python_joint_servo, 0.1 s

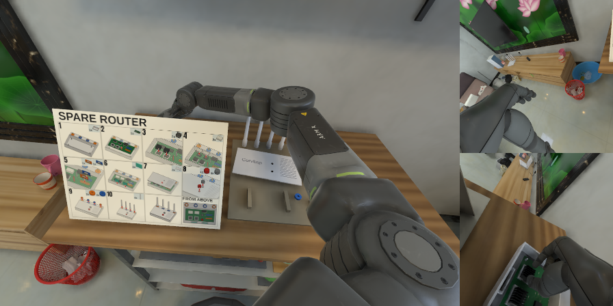R joints 93 40 -99 65 95 -42 -4, 670 -250 50, 1 0 -100, 89 47 0, 7, tips 15 31 124, 16 62 125, 6 45 73, -10 41 65, -22 40 59. L joints 85 104 -33 127 99 -94 37, 298 418 326, 0 0 -100, -98 -17 0, 96, tips 15 12 123, 21 -106 124, 4 -106 125, -13 -107 122, -28 -104 102. Torso joints 223. Base. Head -39 40. Camera 112 -53 533, 52 -49 -70, -63 -77 7
right.servo_j([1.627, 0.697, -1.729, 1.128, 1.660, -0.731, -0.078])
right.gripper.move(0.007)
right.move_thumb(0.015, 0.031, 0.124)
right.move_index(0.016, 0.062, 0.125)
right.move_middle(0.006, 0.045, 0.073)
right.move_ring(-0.010, 0.041, 0.065)
right.move_little(-0.022, 0.040, 0.059)
left.servo_j([1.479, 1.809, -0.575, 2.219, 1.723, -1.647, 0.642])
left.gripper.move(0.096)
left.move_thumb(0.015, 0.012, 0.123)
left.move_index(0.021, -0.106, 0.124)
left.move_middle(0.004, -0.106, 0.125)
left.move_ring(-0.013, -0.107, 0.122)
left.move_little(-0.028, -0.104, 0.102)
torso.move(0.223)
base.move(0.000, 0.000, 0.000)
head.move(-0.686, 0.700)

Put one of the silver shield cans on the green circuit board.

right.servo_j([1.653, 0.730, -1.723, 1.172, 1.657, -0.757, -0.071])
right.gripper.move(0.027)
right.move_thumb(0.015, 0.018, 0.124)
right.move_index(0.015, 0.076, 0.125)
right.move_middle(0.006, 0.044, 0.074)
right.move_ring(-0.010, 0.040, 0.066)
